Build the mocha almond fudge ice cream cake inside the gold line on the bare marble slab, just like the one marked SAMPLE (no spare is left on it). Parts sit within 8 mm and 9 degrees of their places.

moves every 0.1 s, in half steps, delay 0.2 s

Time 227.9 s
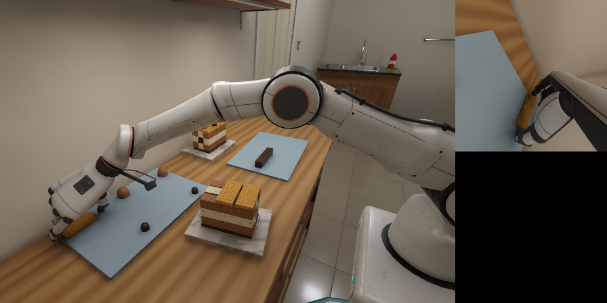C528 R391620367453583528448499414073t521503677i522631678m509562605r486557593l470555584e528527353

hold
hold
R502500501497500500500t501501500
R503502503t501501501
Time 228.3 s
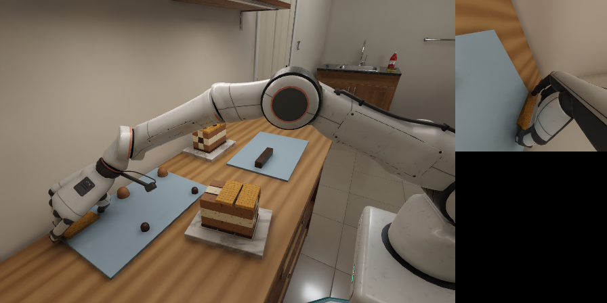C528 R391620367453584528448500414073t521502676i522631678m509562605r486557593l470555584e528527353

R503502503
Rt502501501
hold
Rt503501500
Rt502503500i499496500
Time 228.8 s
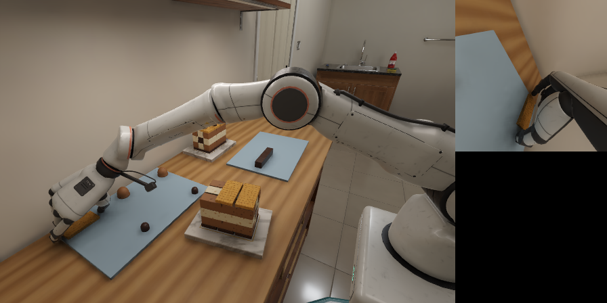C528 R391620367453584528448500415073t520502677i522631678m509562605r486557593l470555584e528528353

Rt502505500i500494500
Ri500494500
Rt501506500i500494500
Rt502506500i500494500
Rt502506500i500494500
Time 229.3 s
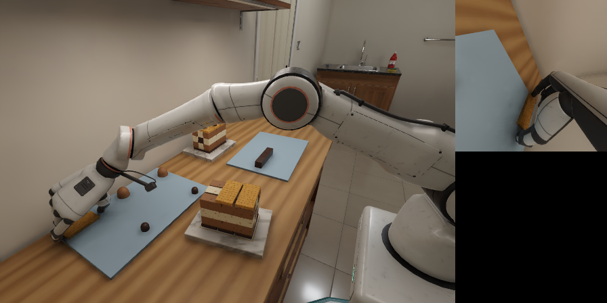C528 R391620367453584528448500415068t520504676i521625678m509562605r486557593l470555584e528528353

Rt502506500i500494500
Rt502507500i500494500
Rt502505501i500497500m500500499
Rt503506501i500496500m500500496r500500496l501501497
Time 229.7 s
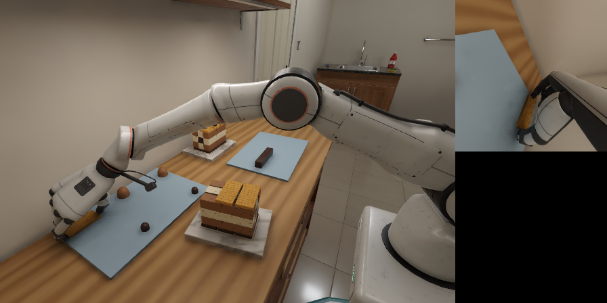C528 R391620367453584528448499414062t519507676i521619678m509562605r486557593l470555584e528528353

Rt503507501i500494500m500500495l501501496
Rm500500495r500500496
Rm500500496r500500496l500501497
Rm500500496r500501496l500501497
hold
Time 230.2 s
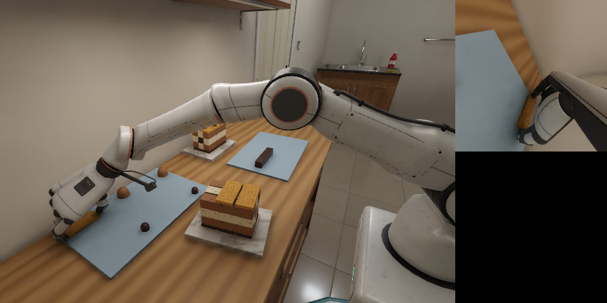C528 R391620367453584528448499414062t519507676i521618678m509562600r486557589l470556580e528528353

R502500501
R502494501
R502484501
R503466503499502502500m500500499r499501499l500500499
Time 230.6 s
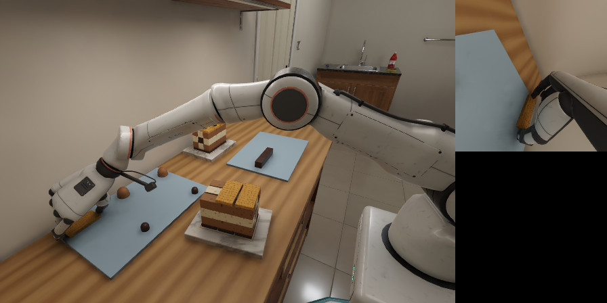C528 R391620367453584528448499414062t519507676i521618678m509562597r486558586l470557578e528528353

R508452506499504502500
R513450516500510500500t499506500i501495500
R518454528500518500500
R528462539500528500500
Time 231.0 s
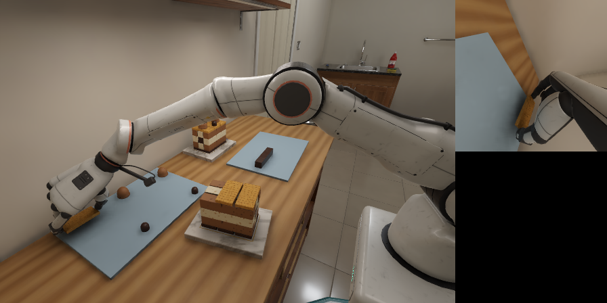C528 R392613368453584528446499416062t521508677i521618678m509562596r486559585l469557577e531522353

R534470546500534500500
R536474548500536500500
R536478548501538498500
R535484542501536498500
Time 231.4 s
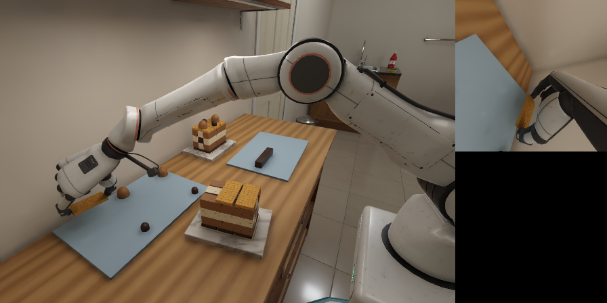C528 R398606378460584537429498429061t520508677i522618678m509562596r486559585l469557577e537511352

R532486534503532500500
R529488531503530500500
R525490526503526500500
R522492521501522498500
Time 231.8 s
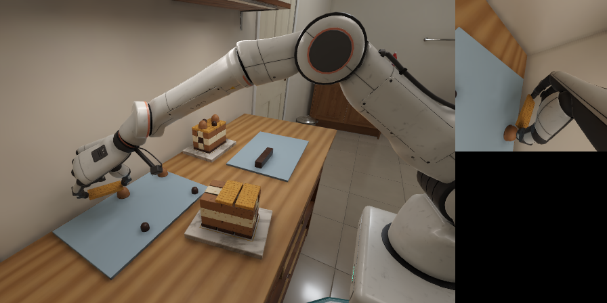C528 R405603387472584546413498450061t520508677i522618678m509562596r486559585l469557577e542505350

R522492518501520498500
R520492517503520500500t499506500
R520494517501518498500
R518492515500518500500
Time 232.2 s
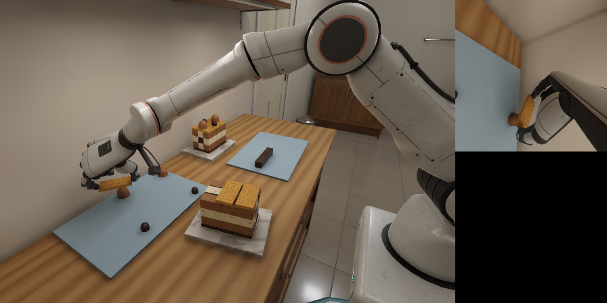C528 R410601392480584550406498466061t520508677i522618678m509562596r486559585l469557577e544502348

R520490517502520501500
R523490516503522500500
R524490518501526498500
R529488519501530498500
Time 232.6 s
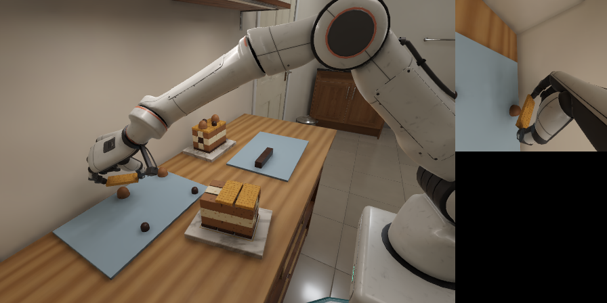C528 R414600395488584553402498480061t519508676i522618678m509562596r486559585l469557577e545500347

R533488520501534498500
R535486521503536500500
R536486519503538500500
R538486516501538498500
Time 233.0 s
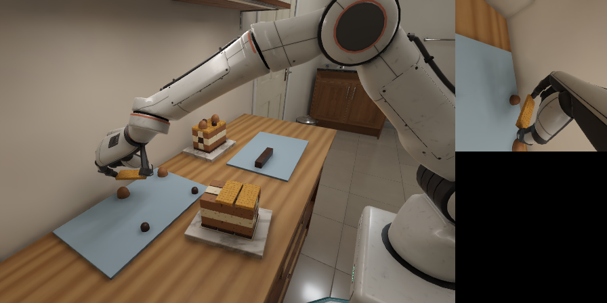C528 R421598400500584554400498503061t519508676i522618678m509562596r486559585l469557577e546499345

R538486513501538498500
R539486512503538497500
R540488508503538497500
R540488505501538498500
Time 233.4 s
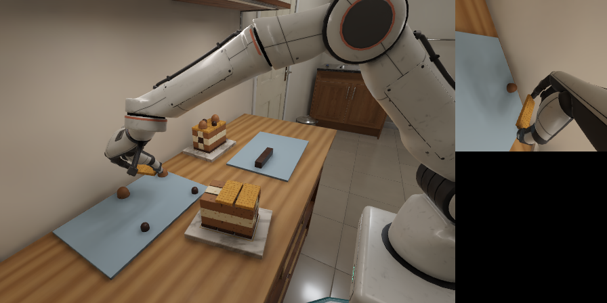C528 R430595403515584551405498532061t519508676i522618678m509562596r486559585l469557577e546498343

R541486503501538498500
R541486500501538496500
R541488498501540496500
R542488496500540497500
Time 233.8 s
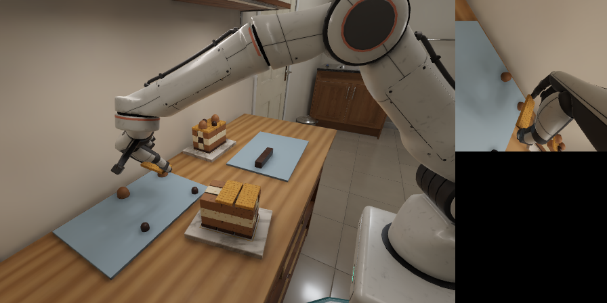C528 R439592404529584545418498557061t519508676i522618678m509562596r486559585l469557577e545499341

R543490492500538497500
R543488489501538496500
R543488486501538496500
R545488483500538497500
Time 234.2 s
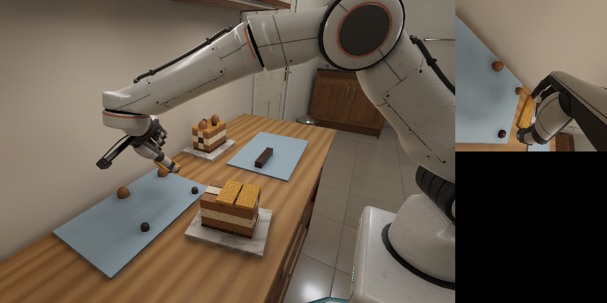C528 R448590402541584534438498578061t519508676i522618678m509562596r486559585l469557577e543501340

R547488481500538497500
R546488479498540496500
R546490476498540496500
R547490474498538496500
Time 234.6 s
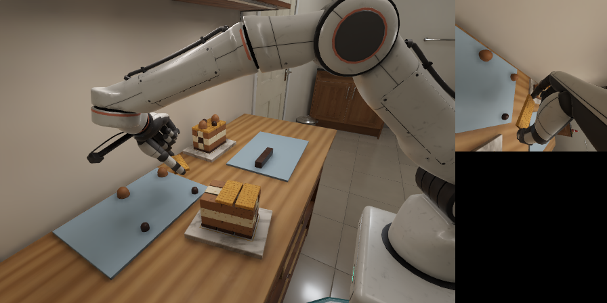C528 R458587398549585521463498593061t519508676i522618678m509562596r486559585l469557577e541503340

R548490470498538496500
R548492467498538496500
R548494464498538496500
R550498461498538496500
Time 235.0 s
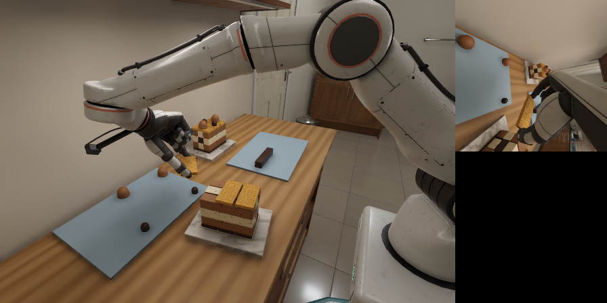C528 R468585392553585506491498600061t519508676i522618678m509562596r486559585l469557577e541503340

R550502458498538496500
R548504457498536496500
R543504460497532497500
R531502471497522497500
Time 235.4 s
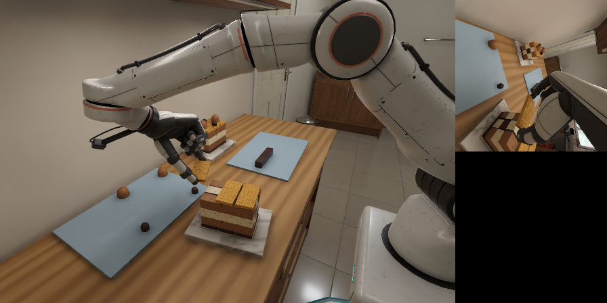C528 R478585382553585491520498598061t519508676i522618678m509562596r486559585l469557577e541503340

R522500482497514497500
R512500489497508497500
hold
hold
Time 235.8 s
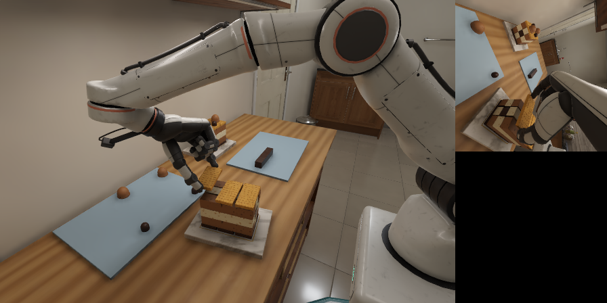C528 R483585377551584483534499594061t519508676i522618678m509562596r486559585l469557577e542502340

hold
R505514497499498502500
R505528497502498504500
R505530497
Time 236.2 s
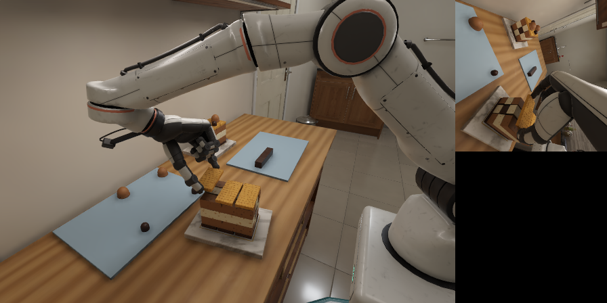C528 R483586376551584482535499594061t519508676i522618678m509562596r486559585l469557577e542502340

R504524498502500504500
R508514496
R513506497
R513502497
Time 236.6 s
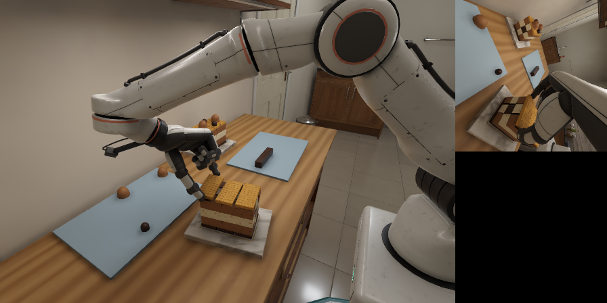C528 R484593376550585483534498594061t519508676i522618678m509562596r486559585l469557577e542502339

R508504499
hold
hold
hold
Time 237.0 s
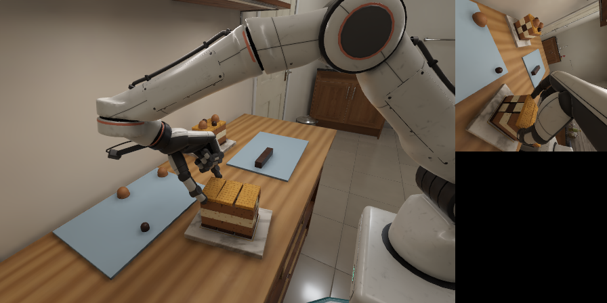C528 R485593375549586483534499594062t519508676i522619678m509562596r486559585l469557577e543501339

R506500499t500503500i500497500
R506498499t501500500i500500501
Rt500499500i500501500
Rt500498500i500502500
Rt500498500i500502499
R502494501t500497500i500503500
R502482501t501494500i500509500m500500504r500500503l500500502
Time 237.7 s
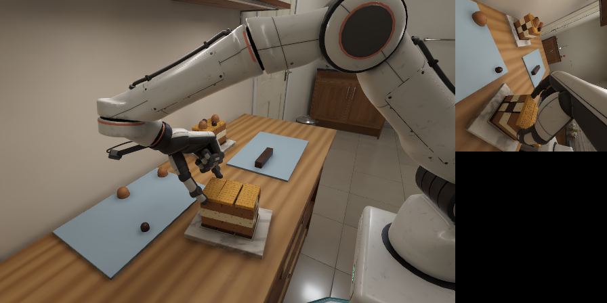C528 R485593375549585483534499594064t519506676i521621678m509562596r486559585l469557577e543500339

R503468500t502496500m500500507r500500504l501498504
R503456503t502499500i500506500m500500507r500501505l501498504
R502452501m500500505r500500503l501498504
R502460501m500500503r500500503l501500503
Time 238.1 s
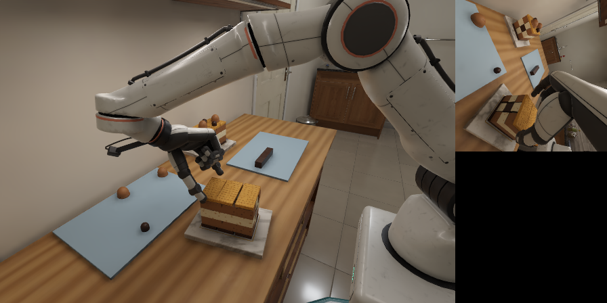C528 R485589375549586483534499594073t520501676i521629678m509562601r486558588l469556580e545499339

R503474500m500500502
R504486501r500499502l500501502
Rr500499502
Rl500500501
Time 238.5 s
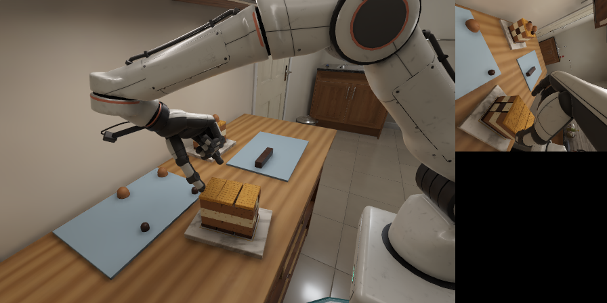C528 R485581375549586484534499594073t521502676i521630678m509562605r486559592l470555583e546498338

Rr500499501
R502498501t501504500i500497500
R498498509502500504500t501510500i500491500
R493500518504498508500t500514500i500488500
R488500534504498517500t500513500i500488500
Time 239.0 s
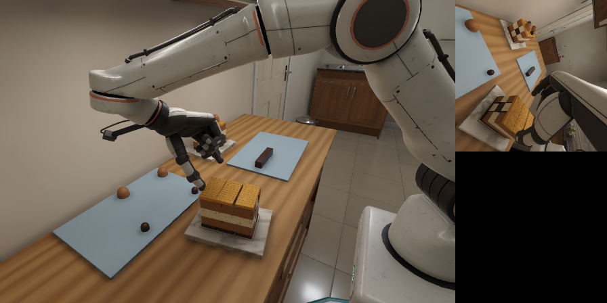C528 R485581375549586484534499594070t521504676i521628678m509562605r486557594l469555584e546498339

R482500547506498524500t500512500i500488500
R478506555510498529500t500511500i500488500
R476516558510496532500t500509500i500488500
R475534555509496530500t500509500i500488500
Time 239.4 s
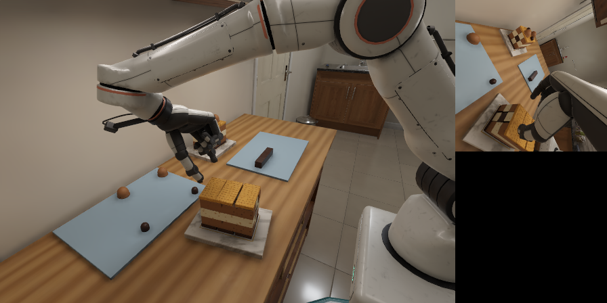C528 R481582384538592488533499594046t521520676i521613678m509562605r486557594l469555584e550495341

R478552552510498529500t500509500i500488500
R480570546510498526500t500509500i500495500
R483578543508498525500t500508500i500495500
R485578540506498524500t500501500i500496499r500500499
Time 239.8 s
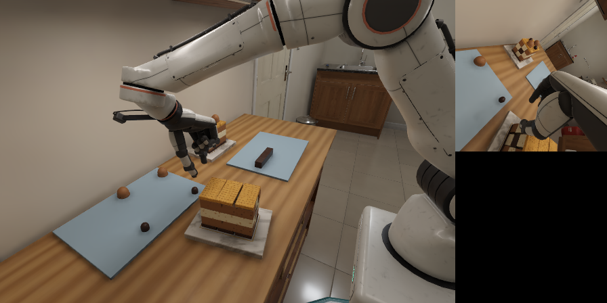C528 R474592396518598495531499595028t521531676i522598678m509562605r486557594l469555584e552494343

R488568534506498521500t500499500i500497500r500500501
R491546524506498515500t500499500i499499500
R496528515504498511500t500504499i500497499m500500498r500500499l501500499
R499514507t500501500i499499500m500500501r500501500l501500500
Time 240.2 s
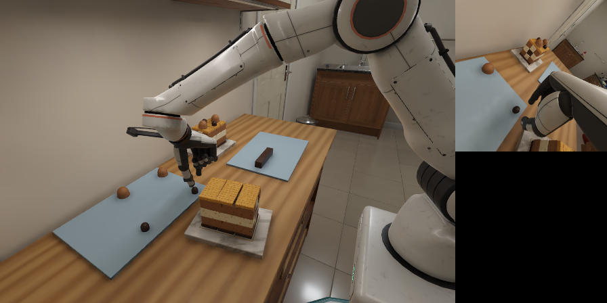C528 R469608404504600499530499595023t521535676i522595678m509562605r486557594l469555584e550495346

Ri500498500m500500501r500500499
Rt500502500i500497500m500500498r500500498l500500498
Rt500501500i499500500m500500501r500500501l500500501
R502502501t500502500i500498500m500500501r500500501l500500501
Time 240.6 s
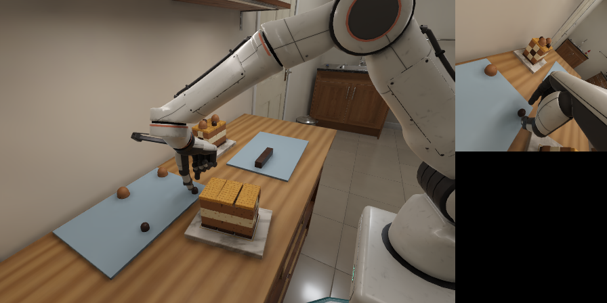C528 R468611406500600501529499596021t521536676i522595678m509561605r486557593l470555584e550496346

R500520503i500502500
R499538504i500501500
R499538504
R502528501502500501500
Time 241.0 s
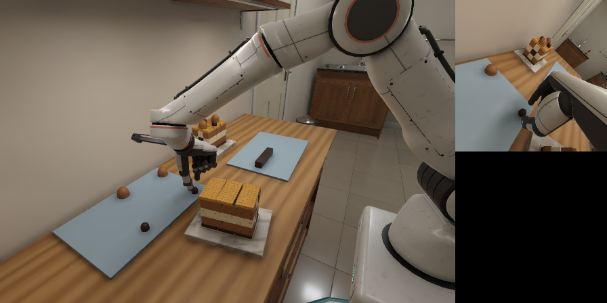C528 R468614406501600501529499596019t521538676i522594678m509561605r486557594l470555585e548498347

R503512500
hold
hold
Rt500502500i500498500
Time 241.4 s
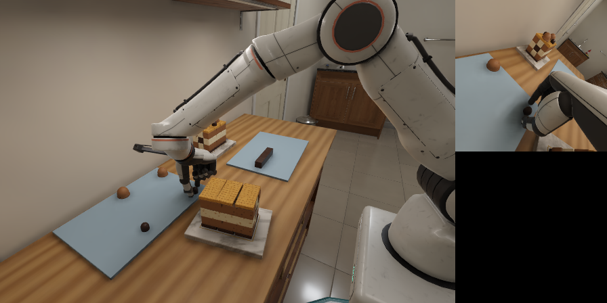C528 R468619406500600502529498596019t521538676i522595678m509561605r486557594l470555585e546499347

Rt500504500i500495500
hold
Rt500503500i500495500
Rt500503500i500495500
Ri500495500
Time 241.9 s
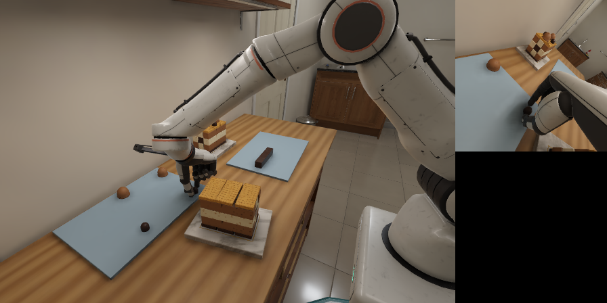C528 R468619406500600501529499596013t522542676i522590678m509561605r486557594l470555585e547499347

Rt499503500i500495500
Rt499503500i500494500
Rt500501500i500497499r500500499
Rt501504499i501495498m500500496r500500496l500501497
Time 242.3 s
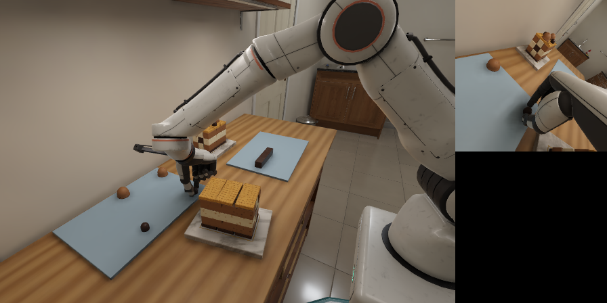C528 R468619406500600502529499596009t521544677i522586679m509561605r486557594l470555585e547499347

R502498501i501496498m500499495l501500496
R502490501t501507499i501495499m500500495r500500496l501501496
R503478500m500500495r500500496l501501496
R504460498m500500495r500500496
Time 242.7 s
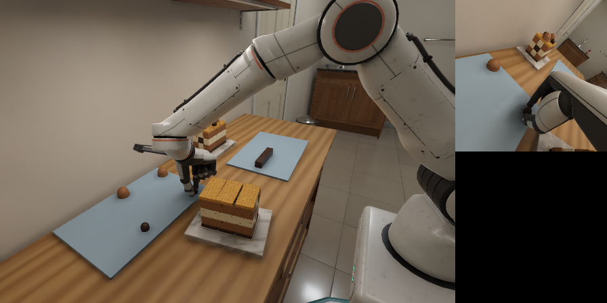C528 R468619406500600501529499596008t521544677i523584678m509561601r486557590l470556581e547499347

R508446496r500501496l500501497
R515430489m500501496l500501497
R525420479
R534412471r499502498
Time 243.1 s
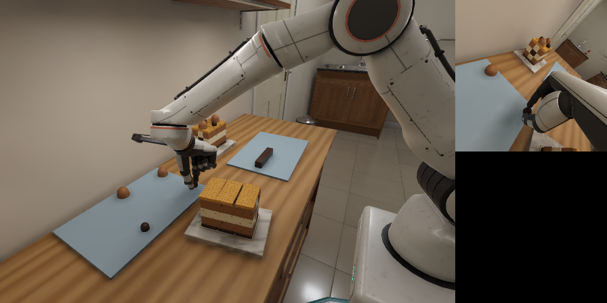C528 R469607405500600502529499596007t522545677i523584678m509562596r486558585l470558577e552494346

R542408465
R550414458
R558428452
R567454444
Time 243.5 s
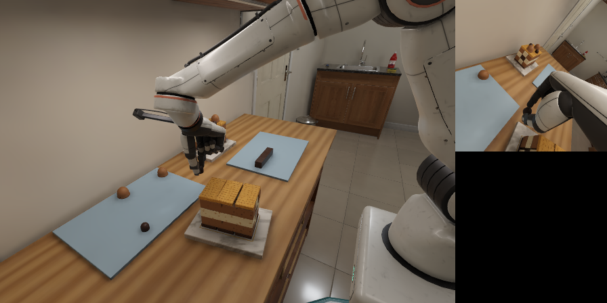C528 R478588397499600502529498596008t522545677i523584678m509563594r486559584l469558576e566484340

R575474435
R576492433
R574498439
R557500453
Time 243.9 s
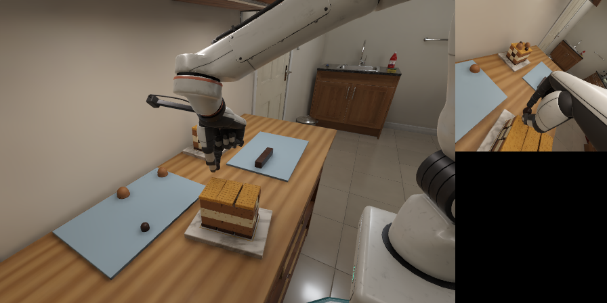C528 R493582384499600502529498596008t522545677i523584678m509563594r486559584l469558576e582477334

R535500470
R517502486
hold
R502500501
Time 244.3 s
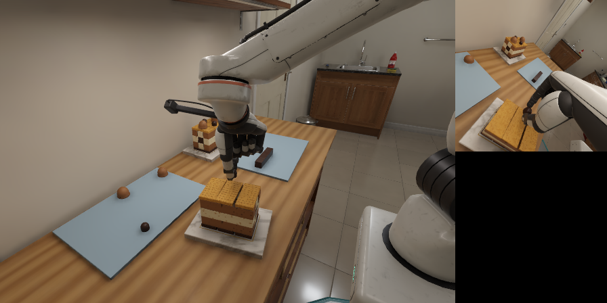C528 R501582376499600502529498596008t522545677i523584678m509563594r486559584l469558576e590475331

hold
R502502501
R504514501
R507524501498500499500
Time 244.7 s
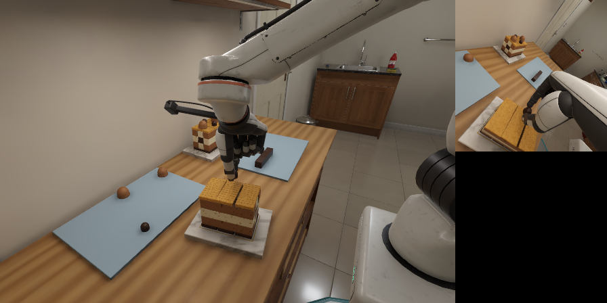C528 R501582376500600501529499596008t522545677i523584678m509563594r486559584l469558576e590475332

R506528502
R504524501
R503516500t502506498
R503510500
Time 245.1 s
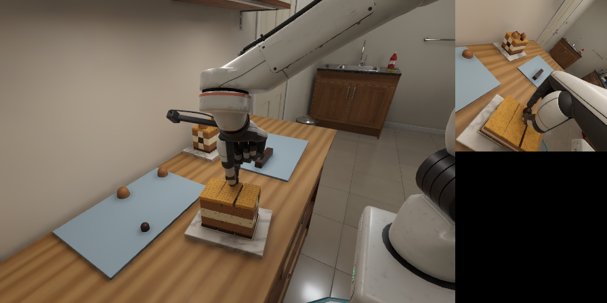C528 R502588377501600501529499596008t522545677i523584678m509563594r486559584l469558576e587475332

hold
hold
hold
Rt500504499i500496499
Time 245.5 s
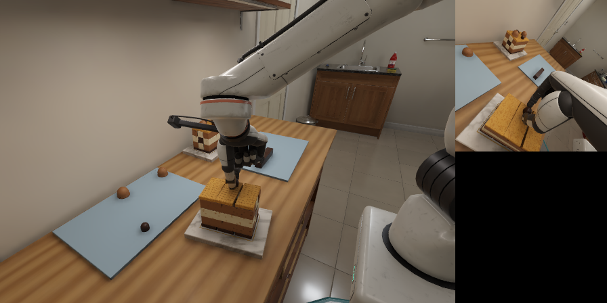C528 R502589376501600501529499596008t523545676i523584678m509563594r486559584l469558576e587475332

R502498501t500501500i500499500
Rt500499500i500501500
Rt500499500i500501500
R503498500t500498500i500502500
R503496500t500498500i499503500
R502490501t500494500i499508500m500500502r500499502l500499501
R502482501t500494500i499509500m500500503r500499503l501498504
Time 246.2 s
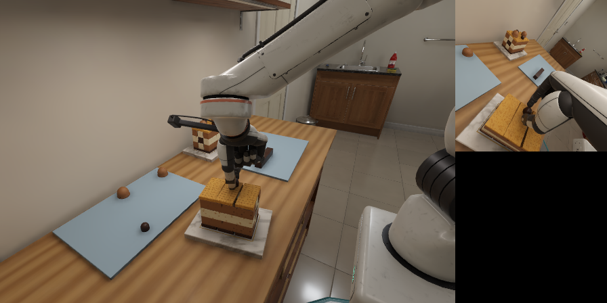C528 R502589376501600501529499596011t522542677i522587679m509563594r486559584l469558576e587475332

R500470500t499497500m500502505r500501505l501498506
R494462498m499502505r500501505l501499506
R475464495501496498500m500500503r500501504l500499505
R454470493501494498500i500499499m500500503r500500503
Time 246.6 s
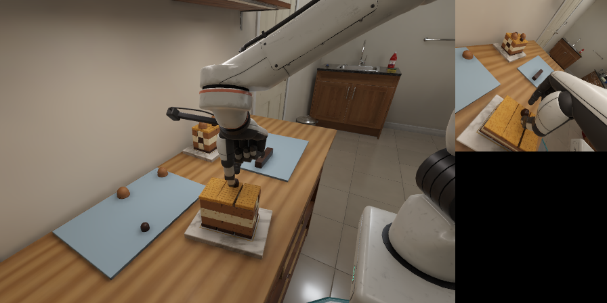C528 R501583376500600501529499596021t522538677i522596679m509564599r486559589l470556581e589475332

R431486490500492500500m500500502r500499502
R413500485499490502500m500500503l501500501
R406512482499488502500r500499501
R404518481500488503500m500499502r500499501
